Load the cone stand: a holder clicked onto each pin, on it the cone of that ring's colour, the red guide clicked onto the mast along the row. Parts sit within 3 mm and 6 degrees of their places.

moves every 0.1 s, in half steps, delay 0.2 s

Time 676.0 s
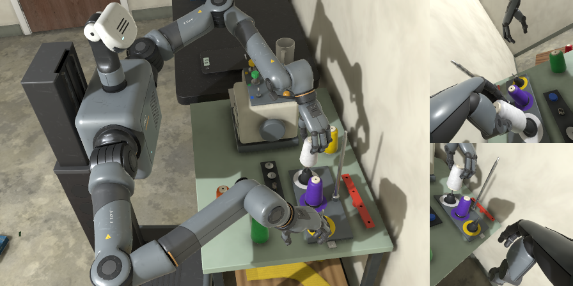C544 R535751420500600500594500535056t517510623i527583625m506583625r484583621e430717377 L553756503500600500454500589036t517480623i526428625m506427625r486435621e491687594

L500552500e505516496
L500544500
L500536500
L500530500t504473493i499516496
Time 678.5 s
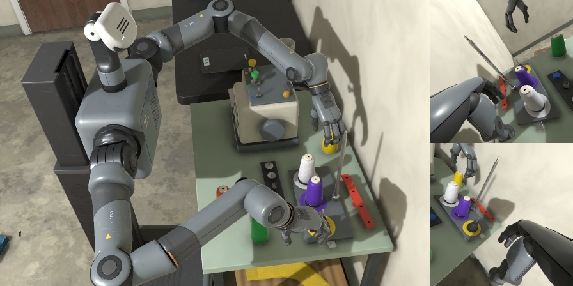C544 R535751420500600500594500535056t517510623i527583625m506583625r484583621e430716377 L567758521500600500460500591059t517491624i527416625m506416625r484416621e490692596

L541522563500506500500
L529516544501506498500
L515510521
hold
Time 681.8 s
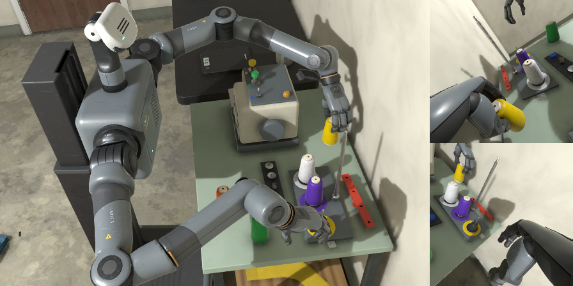C544 R535750420500600500594500535056t517510623i527583625m506583625r484583621e430716377 L576761536500600500465500594036t514479623i526427625m506426625r486434620e491699596

L445434429499496502500t505478495i499516497m500511497e491454504
L445444419499494502500t504480495i499514497m500510497
L445452414500494500500t503481496
L448462409500494500500t502478494i499515496
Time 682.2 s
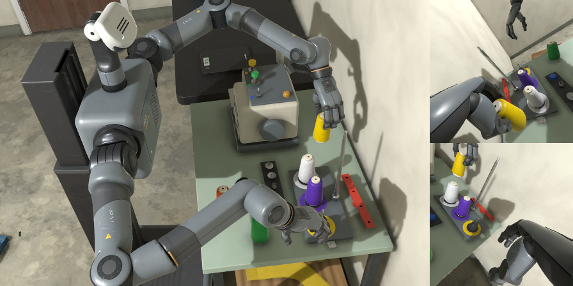C544 R535751420500600500594500535056t517510623i527583625m506583625r484583621e430716377 L565746522500600500463500593037t517480624i526427625m506427625r486434620e488689599

L451472404499494502500t503471492i498518495m500511497
L456480400499492502500t503467489i498520494m500512496e517472457
L462486394500492500500t504463488i498522494m500513496e520470444
L472496393500490500500t505463487i498522493e525478433
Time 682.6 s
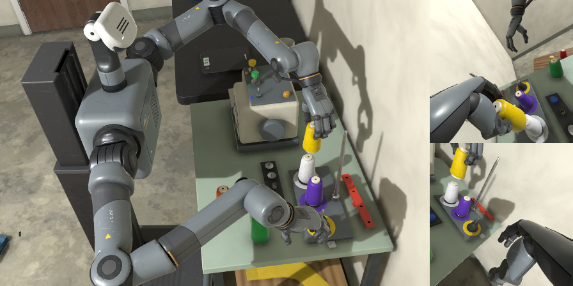C544 R535751420500600500594500535056t517510623i527583625m506583625r484583621e430716377 L554738502500600500459500591037t517481624i526428625m506427625r486434620e489682595

L483508391500490500500e529492424
L498518393500490500500t505465488i498521494e530502413
L512528397498488499500t505467489m500513496e527510406
L528536405498488499500t505469491i498519495m500512496e523520402
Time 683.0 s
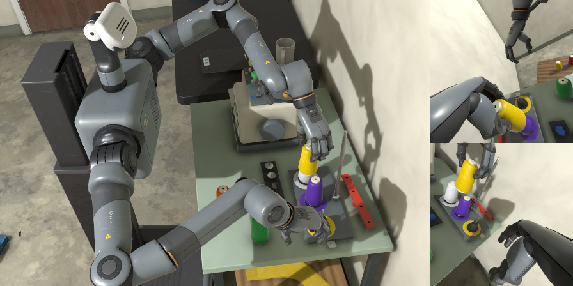C544 R535750420500600499594500535056t517510623i527583625m506583625r484583621e430716377 L549738479499600500452499588036t516480623i526428625m506427625r486434620e495678580

L536544419498488499500t505472492i499518495m500511496
L536538442498490499500t504474493i499516496m500510497
L528528466499492497500t503476494i499515496
L518514486t503477494m500509497
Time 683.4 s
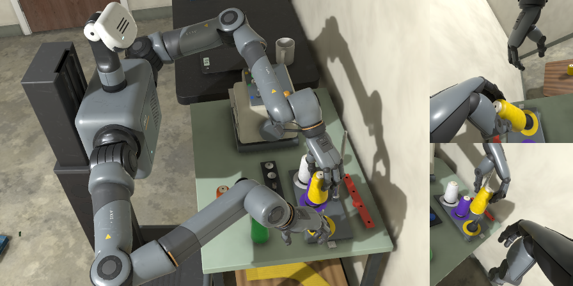C544 R535751420500600500594500535056t517510623i527583625m506583625r484583621e430716377 L555746459499600500445499584037t517480623i526428625m506427625r486434620e500682560

L507504497t503476494m500510497
Lt503473493i499517496
Lt504468491i498519495m500512497
L502502501t504466489i498521494m500512496
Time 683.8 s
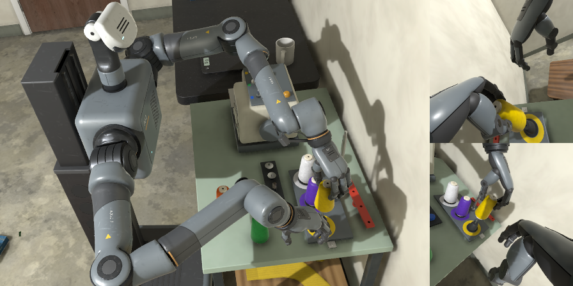C544 R535751420500600500594500535056t517510623i527583625m506583625r484583621e430716377 L558749456500600500443500582037t517481623i526428625m506427625r486434620e500685553

L502520501
L502538501t504467490
L502556501
L502562501
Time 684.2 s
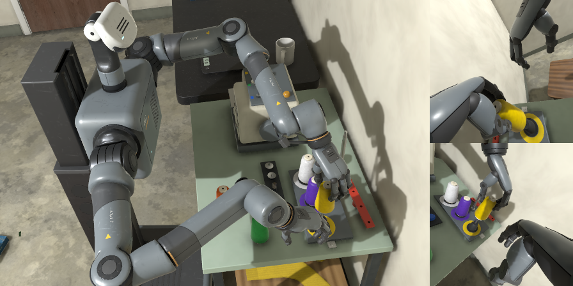C544 R535751420500600500594500535056t517510623i527583625m506583625r484583621e430716377 L558752456500600500443500582036t516480623i526428625m506427625r486434620e501686553

L501560503t505469490i498519495e503522492
L500552500
L500544500t505470491i499518495m500511496
L499540502
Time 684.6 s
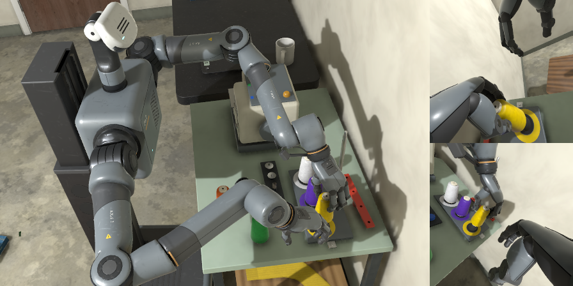C544 R535751420500600500594500535056t517510623i527583625m506583625r484583621e430716377 L559764456500600500443500582037t516480623i526428625m506427625r486434620e501692552

L500530500
L500524500
L500512500
hold
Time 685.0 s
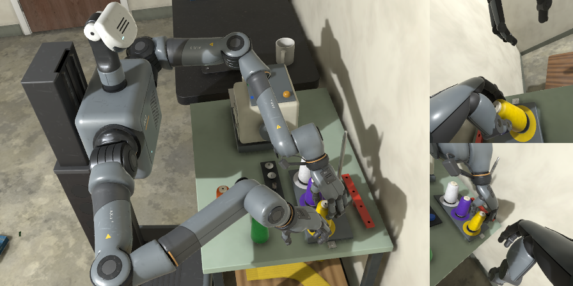C544 R535751420500600500594500535056t517510623i527583625m506583625r484583621e430716377 L558773456500600500443500582037t517480623i526428625m506427625r486434620e502697550

hold
Lt504469491i498519495m500512497
Rt500504501i500498500m500497500r500497500 Lt503476494i499515497m500509498
Rt500506500m500498499r500496500 L502502501t501492499i500505499m500503499
Rt501518498i499491499m500495499 L502500501t500501500i500499500m500499500r500499500
Rt500501500i500497500m500498500 Lt500501500i500499500r500498500
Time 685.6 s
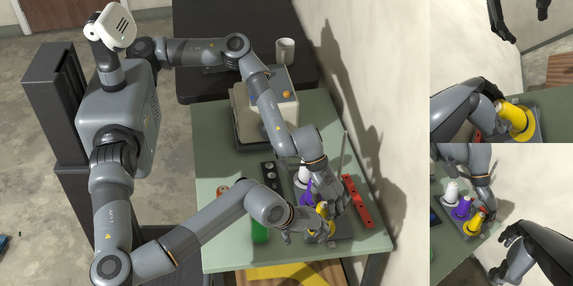C544 R535750420500600500594500535055t517511623i527583625m506583625r484583621e430716377 L558773456500600500443500582037t517480623i526428625m506427625r486434620e502697550

Rt501511499i499493499m500495500 Lt500501500i500498500m500498500r500497500
Rt500492501i500502500m500500501 L500498500t500501500i500498500m500497500r500497500
Rm500501500 L500494500t500505500i501494500m500494500r499493500
Rm500502500 L500476500t500509500i501491500m500491500r499486500
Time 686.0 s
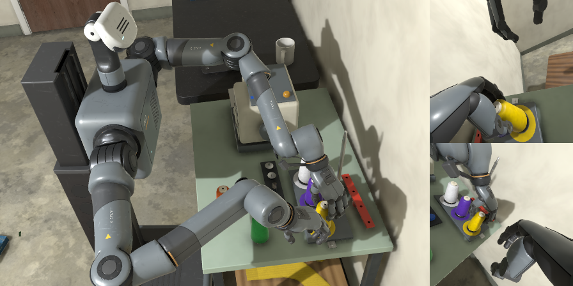C544 R535751420500600500594500535038t517522623i526576624m506578624r485579621e430716377 L558773456500600500443500582042t517483624i526426625m506425625r486432621e502697551

R502500501 L501456503t500507500i501493500m500494500r499487500
R515504509500502500500 L497436512t500503500e498460518
R534510521500504500500 L489430526e496450533
R555518536500504500500 L481432554t500499500
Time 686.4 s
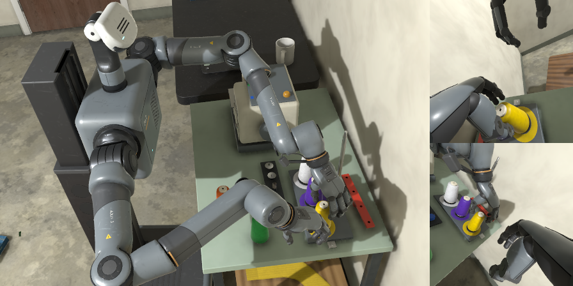C544 R535751420500600500594500535047t517515624i526578625m506579625r485579621e431716377 L558768456501600500443500582056t517490624i527418625m506418625r485421621e502695552

R572524547501504498500 L474442580
R578526556500506500500 L470448594
R581528559500506500500 L466450597e469458599
R577530562498506499500 L463452597e462458592
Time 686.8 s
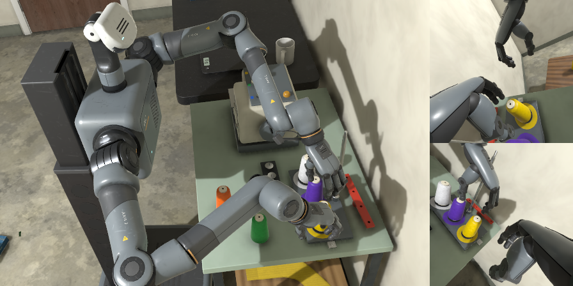C544 R546754426500600500595500532048t517514624i526578625m506579625r485579621e443723381 L555754467501600500443501582057t517490624i527417625m506417625r484418621e500684565

R574532562499506497500 L462454596
R572534566499508497500 L462456596
R568536568499508497500 L463456597
R562538574501506498500 L465458598
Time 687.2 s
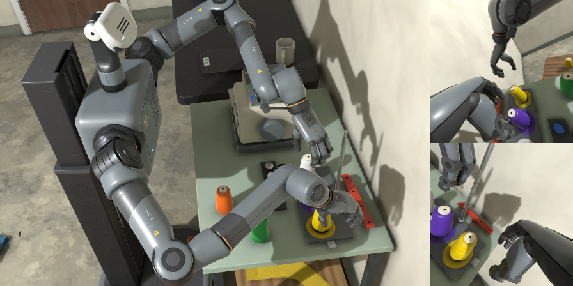C544 R565761441499600500596501527048t517514624i526579625m506579625r485579621e465731395 L546742490501600499443501582056t517490624i527417625m506417625r484418621e489675590

R557540575501506498500 L465456598e430482574
R550542578499506497500 L466456597
R546542582498508499500 L466456597
R539540581 L470456594
